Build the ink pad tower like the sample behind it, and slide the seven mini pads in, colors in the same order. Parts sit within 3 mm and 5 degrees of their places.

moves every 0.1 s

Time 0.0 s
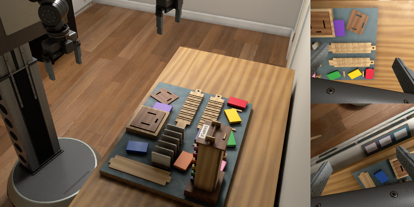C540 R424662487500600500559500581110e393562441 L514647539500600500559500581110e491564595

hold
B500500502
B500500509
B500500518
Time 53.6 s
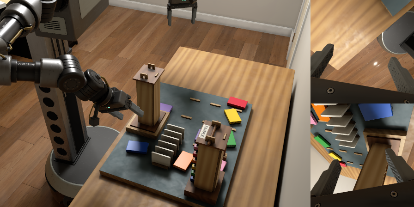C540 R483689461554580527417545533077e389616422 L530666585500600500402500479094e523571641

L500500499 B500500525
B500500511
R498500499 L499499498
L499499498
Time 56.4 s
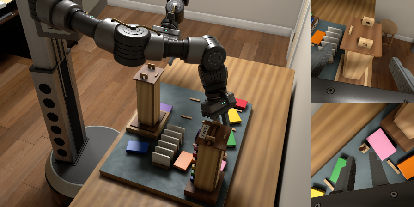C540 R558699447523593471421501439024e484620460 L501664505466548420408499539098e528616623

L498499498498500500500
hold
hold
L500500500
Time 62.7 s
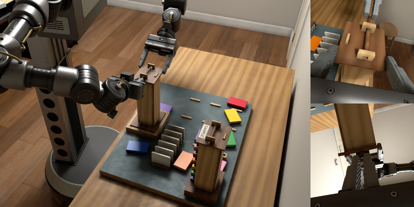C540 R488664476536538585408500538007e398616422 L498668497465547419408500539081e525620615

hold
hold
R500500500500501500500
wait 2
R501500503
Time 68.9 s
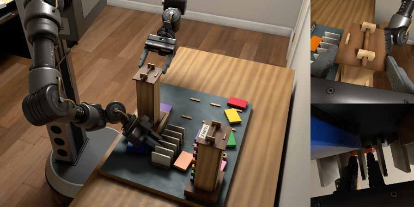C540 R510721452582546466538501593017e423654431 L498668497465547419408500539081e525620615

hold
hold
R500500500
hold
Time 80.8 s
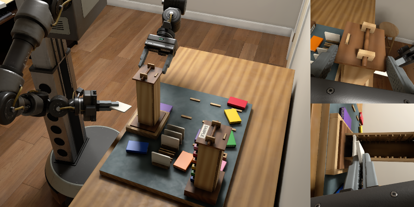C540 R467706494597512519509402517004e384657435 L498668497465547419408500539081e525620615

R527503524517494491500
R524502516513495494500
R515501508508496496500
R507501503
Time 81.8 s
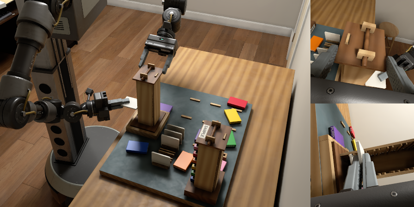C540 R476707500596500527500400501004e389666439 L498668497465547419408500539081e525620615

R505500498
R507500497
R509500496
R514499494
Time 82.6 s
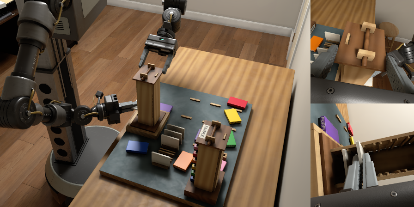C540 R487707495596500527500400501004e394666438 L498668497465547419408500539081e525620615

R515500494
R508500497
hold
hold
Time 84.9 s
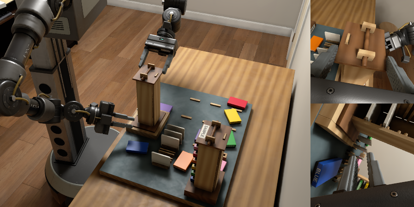C540 R481710470593537507526423559017e392644428 L498668497465547419408500539081e525620615

R517505457469503514500
R517506458470503515500
R518506459470501515500
R518506461470500516500
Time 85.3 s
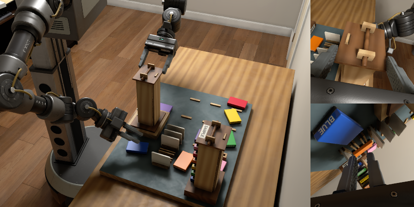C540 R489712452583554484540463584017e395638425 L498668497465547419408500539081e525620615

R516505468473499515500
R513504476478497513500
R509503485484496511500
R504502492489497508500
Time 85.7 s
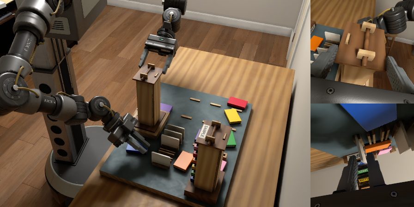C540 R494714443574561471540496592017e399638425 L498668497465547419408500539081e525620615

R502501496494498504500
hold
R500500500
hold
hold
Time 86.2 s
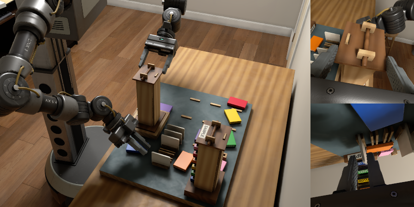C540 R494714442573561469539500592017e400638425 L498668497465547419408500539081e525620615

R505504499
R510508497500499500500
R516512494
R519515493
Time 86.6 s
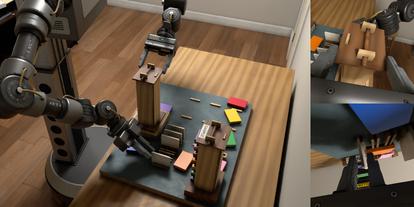C540 R499718440573561470538500592017e402641425 L498668497465547419408500539081e525620615

R517514493e513511503
R512510495
R506505498
R502501500500500500483
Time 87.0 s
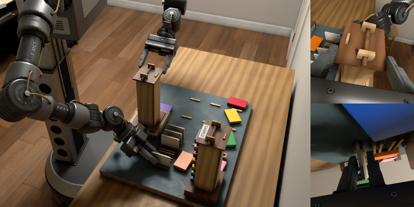C540 R503722439573561470538500592017e406645427 L498668497465547419408500539081e525620615

hold
hold
hold
hold
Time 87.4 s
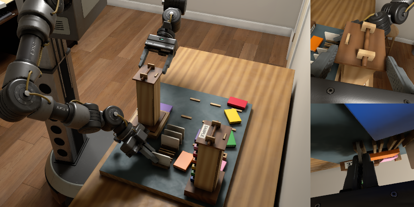C540 R503722438573561470538500592004e406645427 L498668497465547419408500539081e525620615

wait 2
R499494501
R499487502
R496480505504500498500
R491476511510501495500
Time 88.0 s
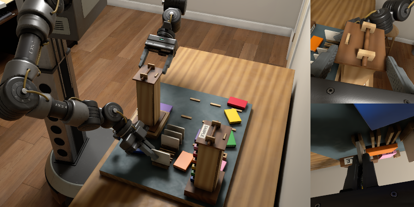C540 R503717439574561471538498592004e404642425 L498668497465547419408500539081e525620615

R481477520518502491500
R473480528524502488500
R466485534528501487500
R463487538529501488500
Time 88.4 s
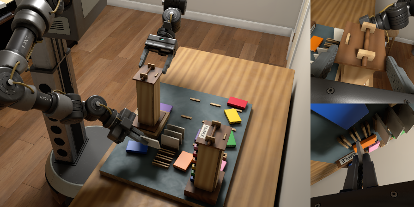C540 R492709450582556488538464585004e396632424 L498668497465547419408500539081e525620615

R462489541529501488500
R461491543529500488500
R461492545529500487500
R462492547528500487500
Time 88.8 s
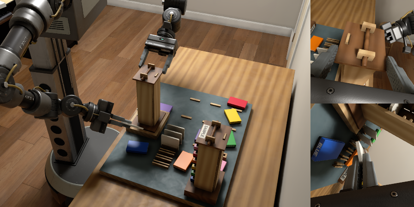C540 R476705468590543508529427561004e391632425 L498668497465547419408500539081e525620615

R466492550527499486500
R473492551526499485500
R486493548524499485500e492549520
R501494543522499486500e499548520
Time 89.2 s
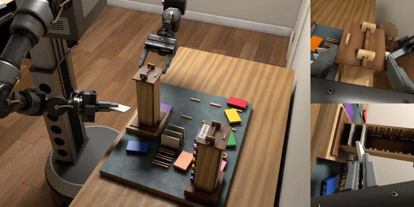C540 R466701488596518521511405529004e386648430 L498668497465547419408500539081e525620615

R517495534520498490500
R525495525519498494500
R523496515514498497500
R516498508509498499500
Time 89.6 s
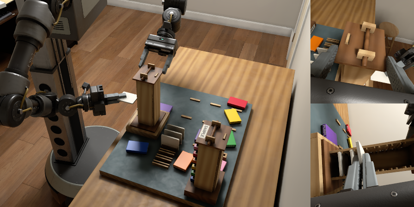C540 R474699499597501525500400504004e389661436 L498668497465547419408500539081e525620615

R507499504
hold
hold
hold
R500500499
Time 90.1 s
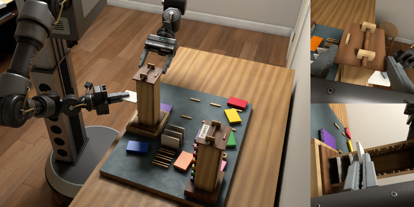C540 R476699500596501526500400500004e390662436 L498668497465547419408500539081e525620615

R501500498
R503500498
R505500498
R507500497
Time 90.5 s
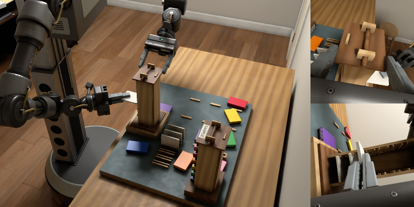C540 R477699499596501526500400501004e391661436 L498668497465547419408500539081e525620615

R509500496
R514500494
R519500493
R522500491
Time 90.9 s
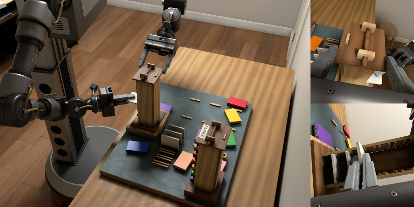C540 R483699497596500526500400501004e393661435 L498668497465547419408500539081e525620615

R523500490
R520500492
R515500494
R508500497
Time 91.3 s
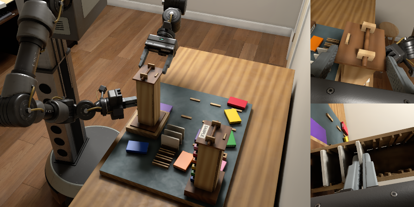C540 R491699493596500526500400500004e397661435 L498668497465547419408500539081e525620615

hold
R500500500
hold
hold
R500500500500500500510
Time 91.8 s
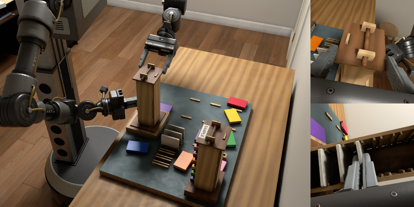C540 R492699493596500526500400501004e397661435 L498668497465547419408500539081e525620615

hold
hold
hold
R496500501
R490500500
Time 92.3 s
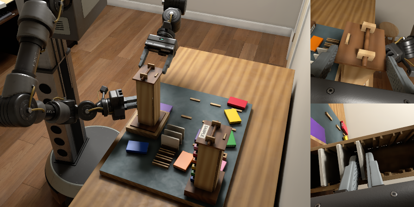C540 R491699493596500526500400501014e397661435 L498668497465547419408500539081e525620615

R482500499
R474500499
R473498495500497500500
R480493488500491499500
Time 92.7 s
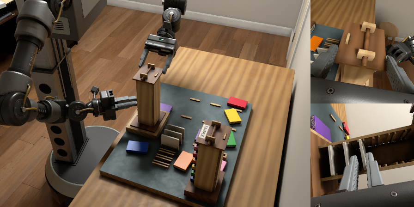C540 R482699492596501528501400501014e392657433 L498668497465547419408500539081e525620615

R491487482500484498500
R500484475500478497500
R506482471500475497500
R509483471499475498500
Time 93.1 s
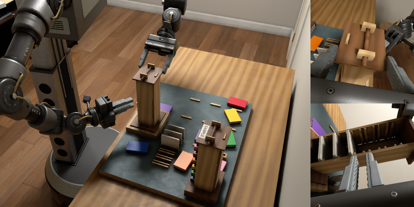C540 R480693482584497554497400500014e394640426 L498668497465547419408500539081e525620615

R513485472498476499500
R517487473496477499500
R520489476495479499500
R523492479494482499500
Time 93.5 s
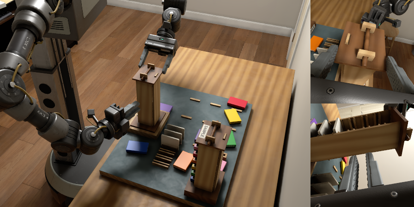C540 R487688471562499578495400503014e399635424 L498668497466547419408500539081e525620615

R523495484494486500503
R522497488493489500500
R522499490492491501500
R524501492491492501500
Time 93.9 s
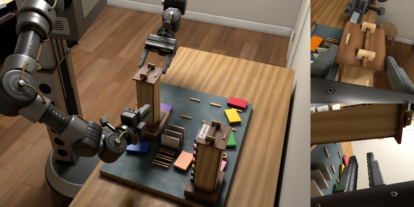C540 R496686465547507588493401512017e408636424 L498668497465547419408500539081e525620615

R527504494489493501500
R530506496487494502500
R536510498484496504500
R543514500480498505500e548481506
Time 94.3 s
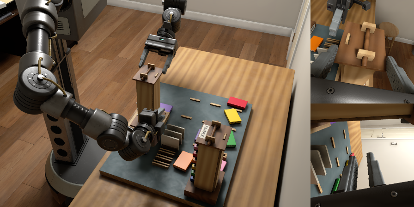C540 R509689462539524589495404528017e424634425 L498668497465547419408500539081e525620615

R547518504476501507500
R547520506474503508500
R544522509473505510500
R539523511474507512500
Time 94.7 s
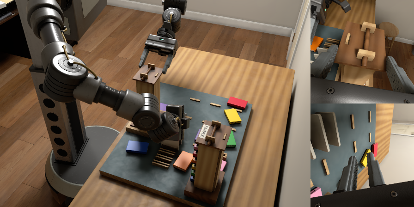C540 R528698464537558573506420560017e444626429 L498668497465547419408500539081e525620615

R534524513474508514500
R530525514474509517500
R525523514475509520500
R518522513476508523500
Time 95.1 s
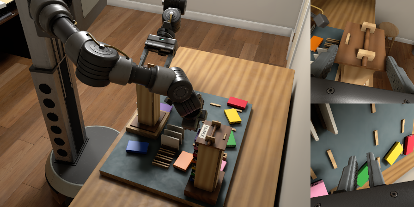C540 R541708470526587543531451581017e465622440 L498668497465547419408500539081e525620615

R506518510478506524500
R494513506481503525500
R482506499485500524500e542493555
R472498493490496522500
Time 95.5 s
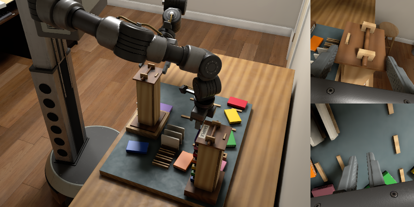C540 R540713472494598516545488589017e487619463 L498668497465547419408500539081e525620615

R471494489495494516500
R476494490498494510500
R484497493499496506500
R492499498
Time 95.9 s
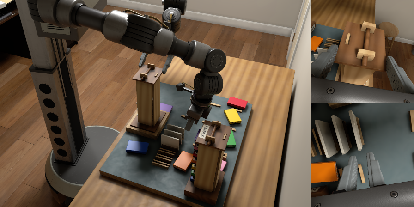C540 R530711468477597510539500592017e490617469 L498668497465547419408500539081e525620615

hold
R500500501
hold
R499501500
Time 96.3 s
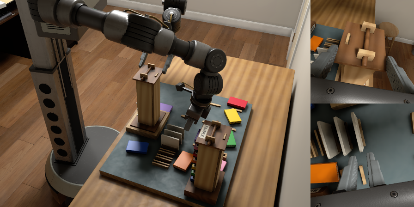C540 R530711468476597510539500592017e490617469 L498668497465547419408500539081e525620615

R498506501
R497512501501499500500
R495519502
R494524503
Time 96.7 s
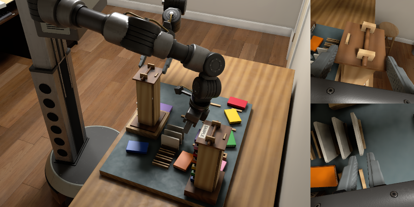C540 R529716468476597510538500593017e490620469 L498668497465547419408500539081e525620615

R495522503
R496516502
R498508501
R499503500500500500483
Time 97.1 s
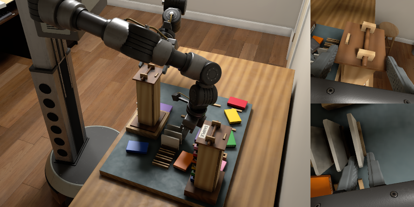C540 R527723469476597510538500593017e490625469 L498668497465547419408500539081e525620615

R500500500
hold
hold
R500499500
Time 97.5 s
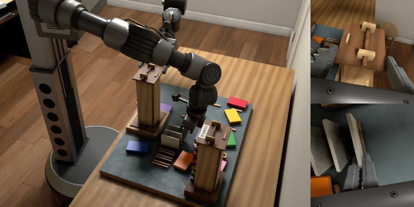C540 R527723469476597510538499593004e490625469 L498668497465547419408500539081e525620615

R500493500
R500486500501500499500
R500478500505496496500
R499472501510492492500
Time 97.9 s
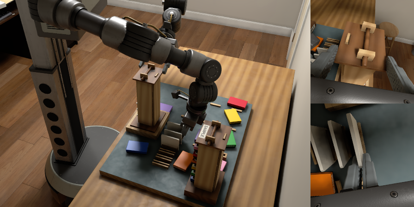C540 R527718469478597512536496593004e488621465 L498668497465547419408500539081e525620615

R497468500515488487500e468474455
R495467500519484483500e459478450
R493468500520483479500e450484449
R490470500519483476500e443491451
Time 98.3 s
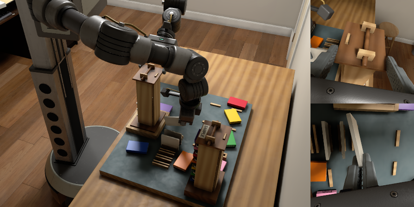C540 R526705469496595532512468594004e472612445 L498668497465547419408500539081e525620615

R487470500517483474500
R484470500515484473500
R481471500513485471500
R478472500511486470500
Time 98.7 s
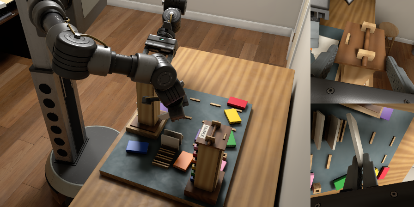C540 R520693469521582553475452584004e445611429 L498668497465547419408500539081e525620615

R473474500508486469500
R470475500506487469500
R466478501505488469500
R462480503503489468500
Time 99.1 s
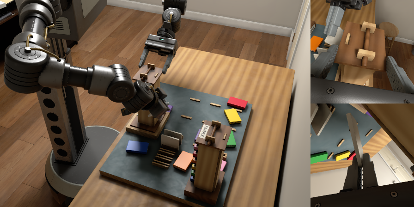C540 R507682469542562566440465572004e417615422 L498668497465547419408500539081e525620615

R457482504500490468500
R453485506499490468500
R451489508497490469500
R450494511495490469500e449501511
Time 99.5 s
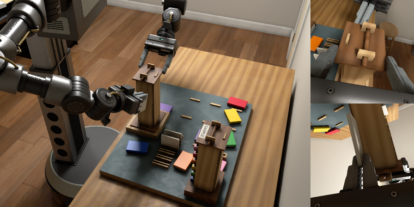C540 R488676471556541572421499562004e390616423 L498668497465547419408500539081e525620615

R452499514492489469500e457501511
R455504518491489469500
R461509521489490470500
R469512522488491470500
